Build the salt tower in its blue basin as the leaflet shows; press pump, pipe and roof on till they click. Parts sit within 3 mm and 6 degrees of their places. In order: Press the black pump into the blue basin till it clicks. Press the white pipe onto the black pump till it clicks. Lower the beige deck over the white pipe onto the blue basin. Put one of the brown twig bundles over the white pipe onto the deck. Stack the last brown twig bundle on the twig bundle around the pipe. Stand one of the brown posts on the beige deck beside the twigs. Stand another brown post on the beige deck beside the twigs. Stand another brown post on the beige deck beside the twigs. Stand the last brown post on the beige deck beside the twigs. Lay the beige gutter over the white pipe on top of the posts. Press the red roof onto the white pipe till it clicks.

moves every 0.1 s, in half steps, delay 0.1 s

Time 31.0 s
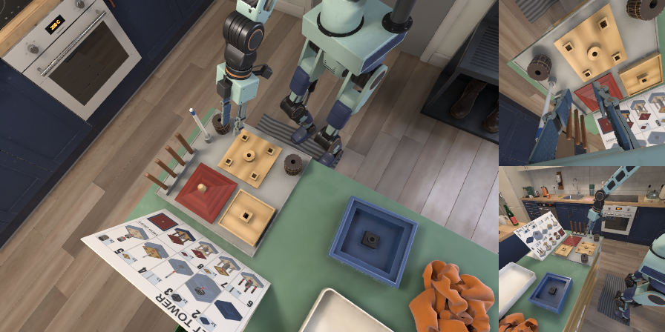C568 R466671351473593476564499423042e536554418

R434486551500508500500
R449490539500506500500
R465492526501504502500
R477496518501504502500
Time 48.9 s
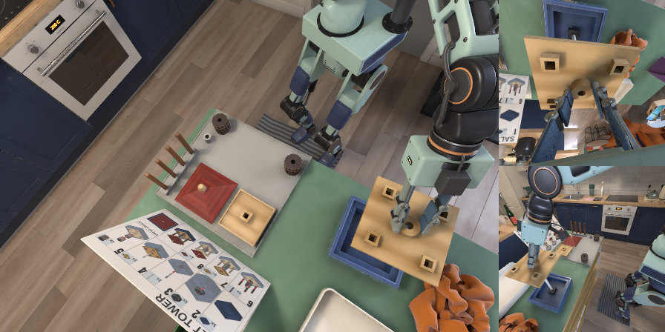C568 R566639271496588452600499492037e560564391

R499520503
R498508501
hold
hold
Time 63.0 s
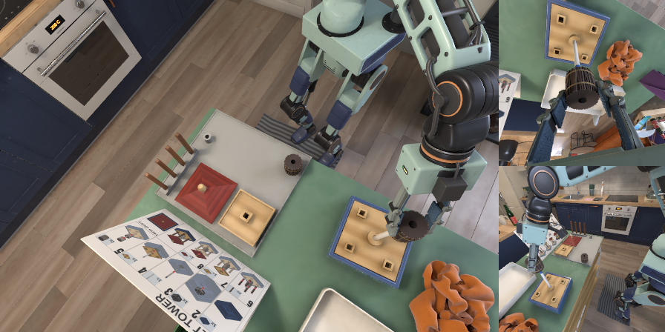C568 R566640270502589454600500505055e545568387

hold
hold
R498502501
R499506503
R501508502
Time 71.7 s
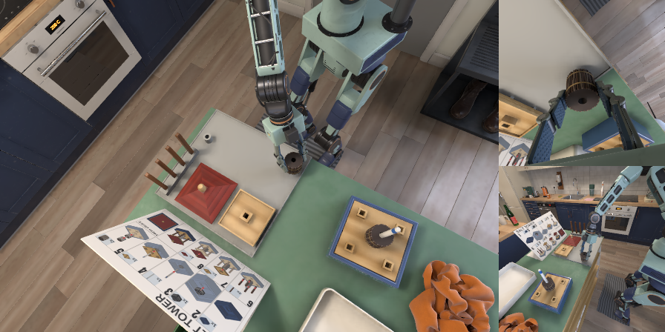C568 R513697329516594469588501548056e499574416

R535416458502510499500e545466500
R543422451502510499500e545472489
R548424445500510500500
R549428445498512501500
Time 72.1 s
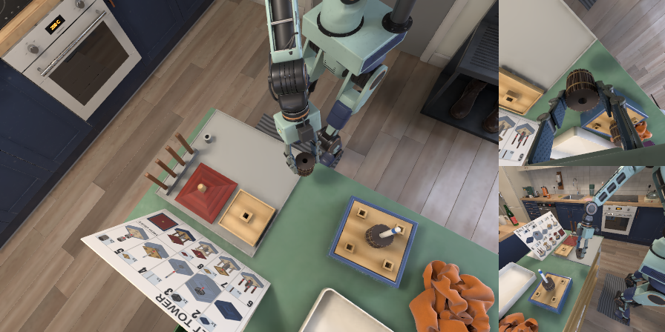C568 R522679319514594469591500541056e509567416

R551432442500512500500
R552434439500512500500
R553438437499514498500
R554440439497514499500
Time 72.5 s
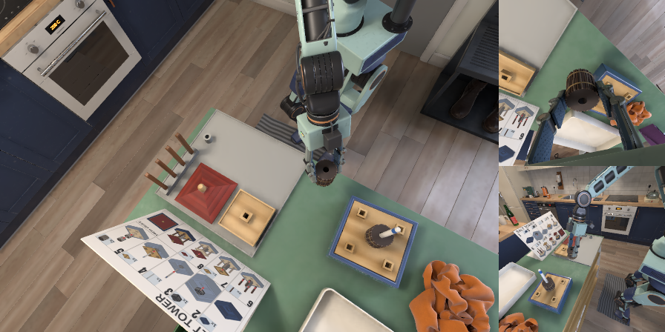C568 R533664307511594468595500533056e518563411

R555442436498514501500
R557446435498514501500
R558448433500514500500
R560448432498516501500
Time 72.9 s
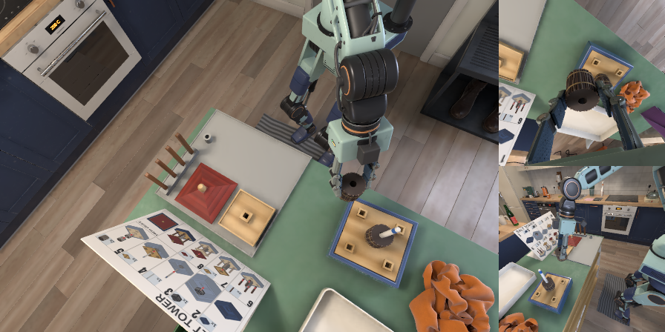C568 R546651293508594466597499522056e527563402

R561452431498516501500
R560454432498514501500
R556458433498514501500
R552464439497514499500
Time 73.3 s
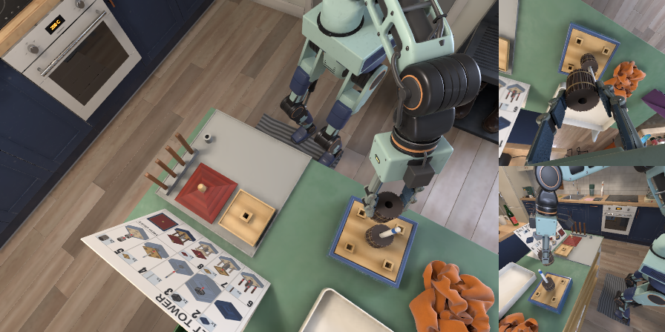C568 R559641279504594466599499511056e535568390

R537488458497510499500
R519512476
R507520491498502501500
R501518497
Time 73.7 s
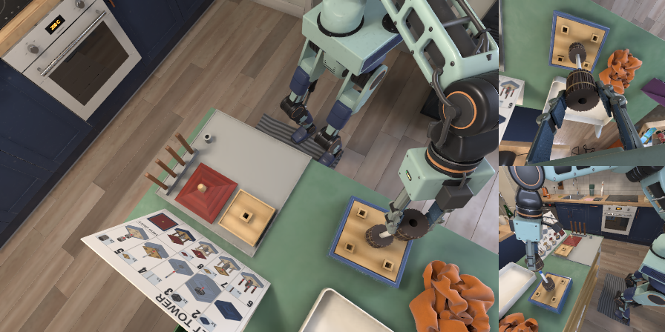C568 R566639271503594465600499505056e542574381

R500508500
hold
R500500500
hold
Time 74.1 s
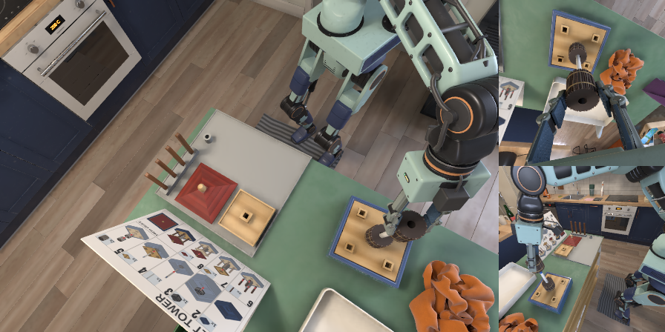C568 R566641271502594465600499504056e542575380

hold
R501504502
R501510502
R500512500
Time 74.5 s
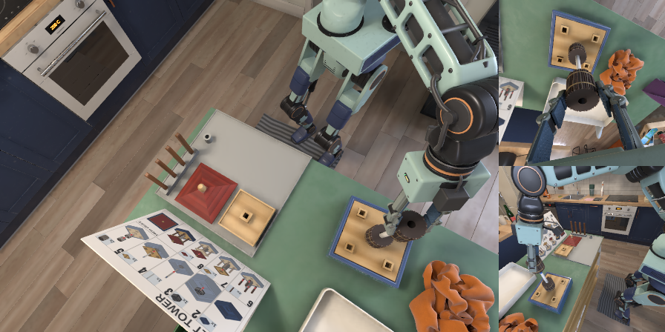C568 R566642271502594465600499505056e542575380

R502510499e492506497
R500510500
R500510500
R500510500
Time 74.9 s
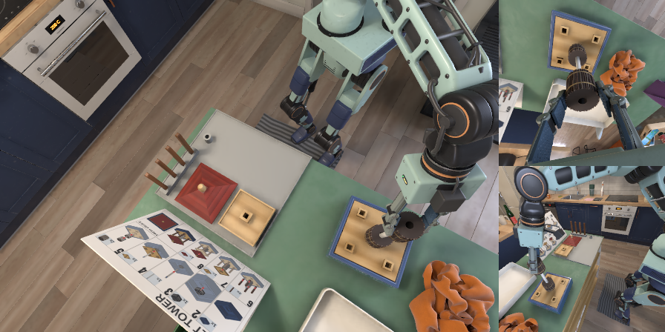C568 R566644271502594465600499504056e541575380

hold
hold
R500500500
hold
R500506500
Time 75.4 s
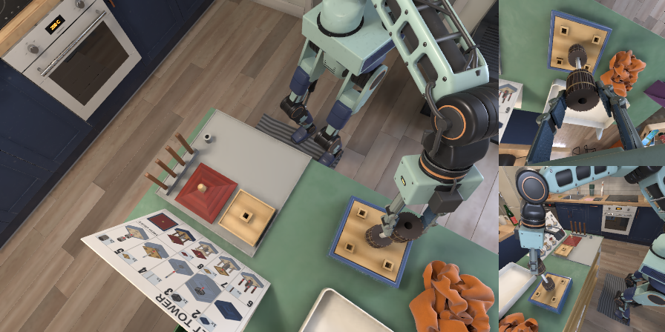C568 R566645271502594465600499504056e541575380

R501524502
R501544502
R500558500
R500566500
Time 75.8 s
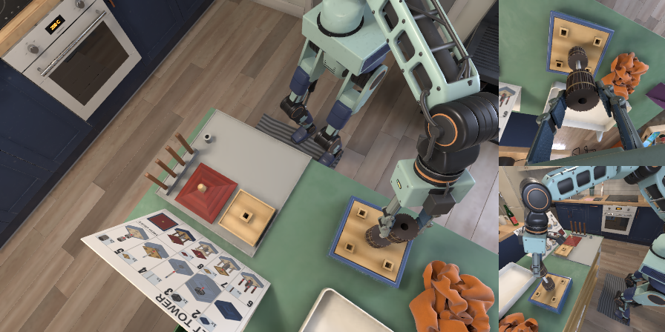C568 R566652271502594465600499505056e541576380

R500566500
R500564500
R500552500
R500538500
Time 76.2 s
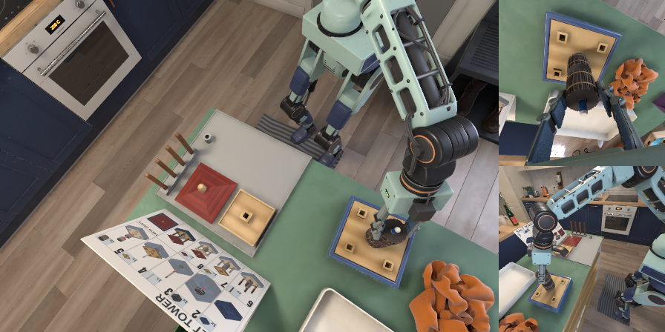C568 R566666271502594465600499504056e540579377

R500524500
R500516500
hold
hold
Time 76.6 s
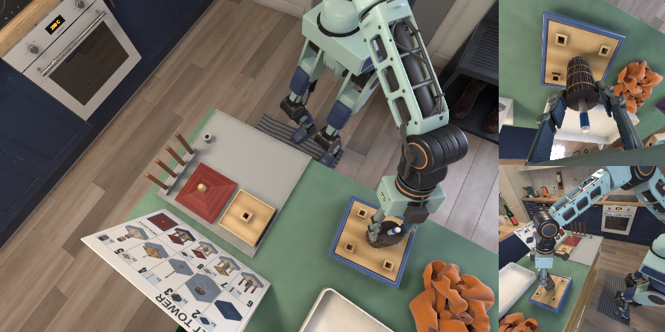C568 R566671271502594465600499504056e540580376

R500504500500500500523
hold
hold
hold
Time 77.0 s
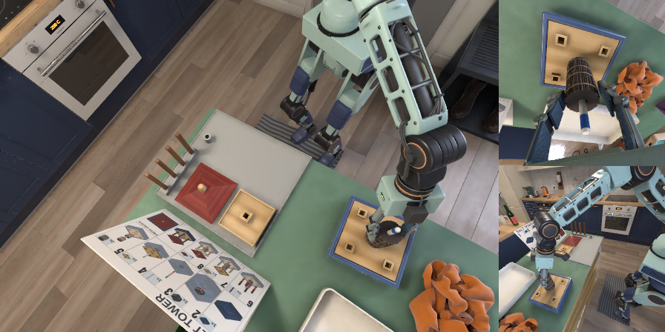C568 R566672271502594465600499504069e540580376

hold
hold
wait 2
R499486513
R495470532500500500460
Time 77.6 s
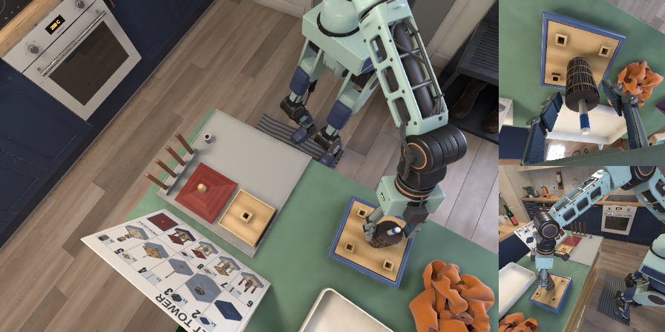C568 R566671271502594465600499504079e540580376

R482452554500502500460
R466448569500504500460
R440464568500508500462
R420486559500510500500
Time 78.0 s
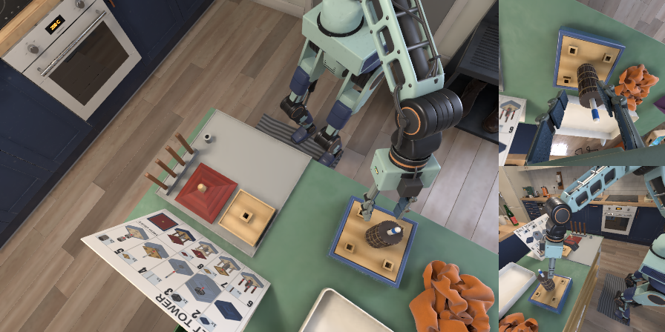C568 R561662283501593464600500502052e538570387

R409500552500512500500e467472553
R405504549500512500500e469478548
R403506548500512500500e476482548
R407506547498512501500e481484546
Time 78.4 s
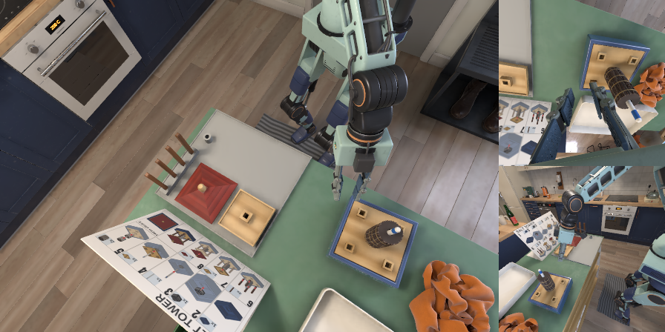C568 R541661294498593462600500494033e532563399

R405504549498512501500
R404504550500512500500
R405504547501512502500
R405506547499514503500
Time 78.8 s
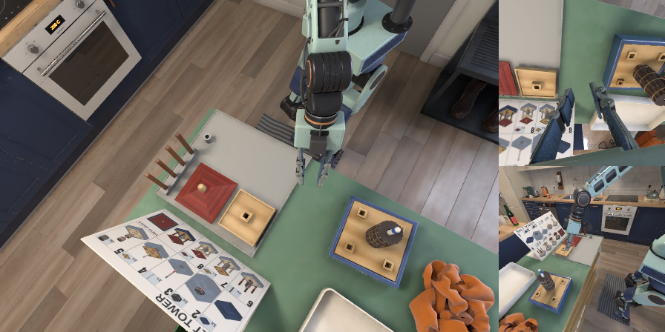C568 R520662304494592462599500485033e528560409

R405504547498514501500
R405506549498512501500
R403506548498512501500
R405506549498512501500
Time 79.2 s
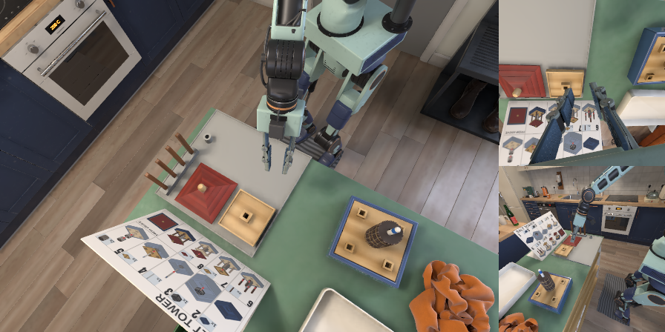C568 R499664314490591461597500475033e524558417

R407504547498512501500
R407504547499512503500
R407504547499512503500
R405506549498514501500e467510526
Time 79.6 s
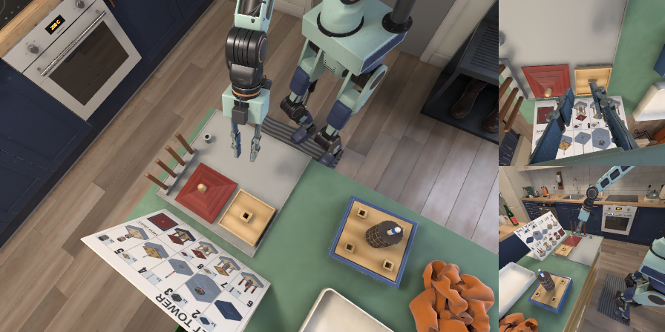C568 R478664325486591460594500467033e519559423

R405506547498514501500
R405504547498512501500
R405504547498512501500
R405504549499512503500
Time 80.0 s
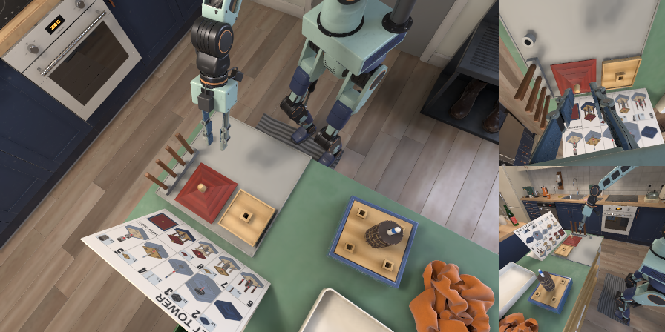C568 R457666335482590461591500458033e512561428

R405506549499512503500
R408506546496512501500
R421504539498512501500
R439502532498510501500
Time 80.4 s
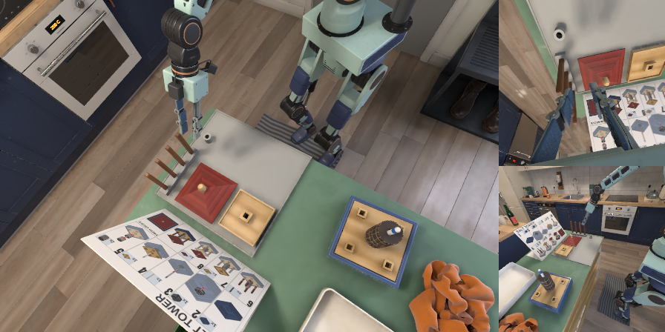C568 R436667345478589461587500450033e504565432

R459500520499506503500
R472502515
R486500508
hold
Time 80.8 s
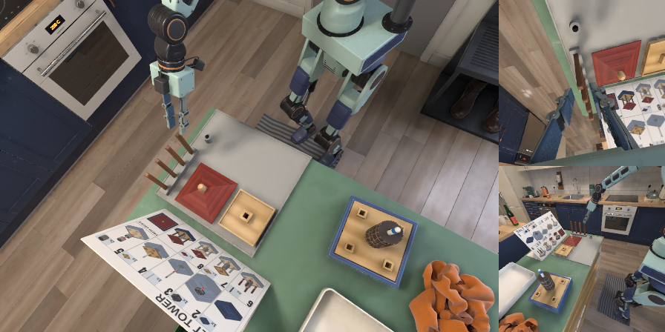C568 R428667350476589461585500447033e501568434

R502500499
hold
R499504498
R498514494500502500500
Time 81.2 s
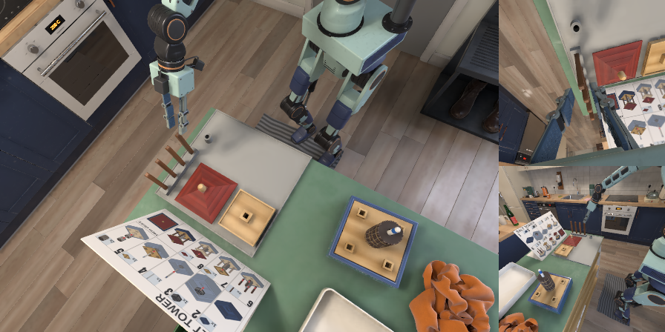C568 R428667350476589461585500447033e501568434

R494528490
R492536484
R491538487
R494530490
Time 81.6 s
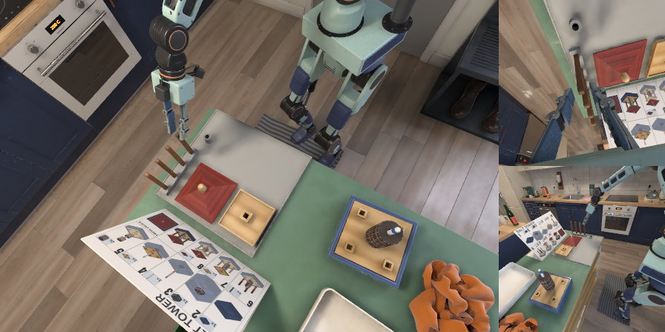C568 R427673347475589462584500446033e498571432

R495520493
R498512494
R499508496
R499504498
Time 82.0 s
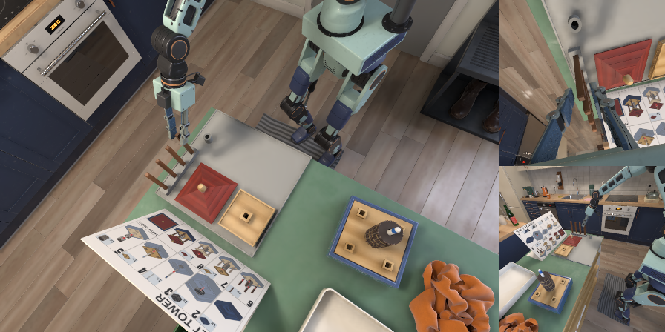C568 R426677346475589461584500446033e495573430

hold
R500500500500502500467
hold
R502500499500500500500
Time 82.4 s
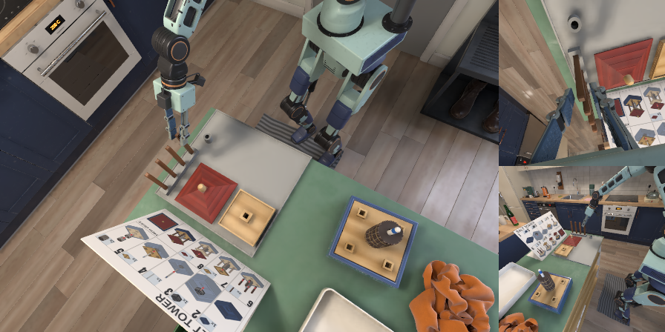C568 R426678346475589462584500445030e495573429

hold
hold
hold
hold
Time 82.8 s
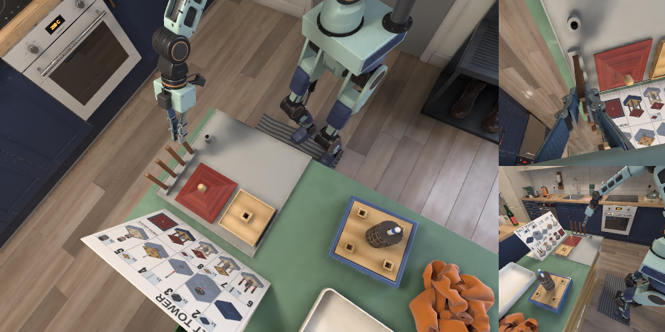C568 R426678346475589462584500446012e495573429

hold
R500478500
R500454500
R508428493e520480514
R519416482e529474508
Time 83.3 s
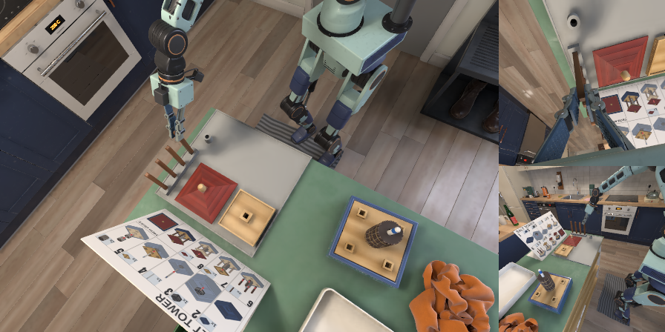C568 R426671345475589462584500446012e497572430

R543434462500498500500
R569468439
R578490429
R582494428500498500500
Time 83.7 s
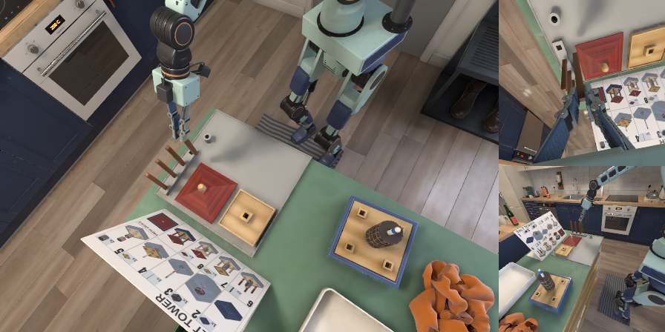C568 R437660336475589461584500446012e504566428

R582496430
R582498430499498498500
R582496428
R579496431500498500500
